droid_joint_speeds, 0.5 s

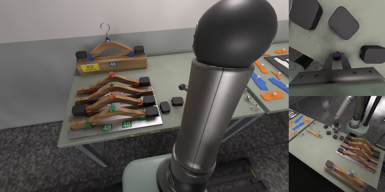R joints -3 15 -36 139 17 30 -87, 323 -163 16, 0 0 -100, 64 -76 0, 26. Torso joints 422. Base. Camera 7 138 627, 61 -10 -79, -16 -99 0

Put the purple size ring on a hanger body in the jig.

[-0.14, -0.15, -0.07, -0.04, -0.19, 0.16, 0.20, 0.85, 0.000, 0.000, 0.000, 0.000]
